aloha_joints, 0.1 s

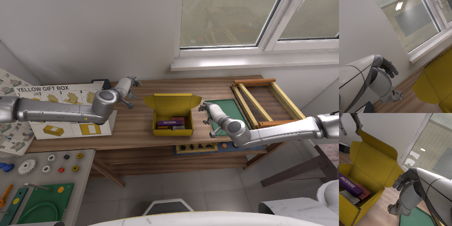R joints 51 69 -102 117 -38 -53 131, 565 -222 121, 44 20 -87, 87 12 47, 50, tips 13 17 134, 25 83 136, 6 83 136, -11 84 131. L joints 67 59 -98 112 -20 -48 120, 680 125 220, 49 -23 -84, -82 21 -53, 49, tips 13 -18 134, 25 -84 135, 6 -83 135, -11 -84 132. Torso joints 810. Base. Camera 132 -6 702, 62 -5 -78, -8 -100 0
[1.166, 1.037, -1.719, 1.947, -0.357, -0.841, 2.099, 0.48, 0.013, -0.018, 0.134, 0.025, -0.084, 0.135, 0.006, -0.083, 0.135, -0.011, -0.084, 0.132, 0.882, 1.209, -1.781, 2.050, -0.669, -0.919, 2.284, 0.48, 0.013, 0.017, 0.134, 0.025, 0.083, 0.136, 0.006, 0.083, 0.136, -0.011, 0.084, 0.131, 0.810, 0.000, 0.000, 0.000]

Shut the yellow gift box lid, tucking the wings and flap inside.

[1.187, 1.041, -1.716, 1.873, -0.315, -0.698, 2.107, 0.48, 0.013, -0.018, 0.134, 0.025, -0.083, 0.135, 0.006, -0.083, 0.135, -0.011, -0.083, 0.132, 0.889, 1.267, -1.758, 2.033, -0.682, -0.842, 2.317, 0.48, 0.013, 0.017, 0.134, 0.025, 0.083, 0.136, 0.007, 0.084, 0.136, -0.011, 0.084, 0.131, 0.809, 0.000, 0.000, 0.000]
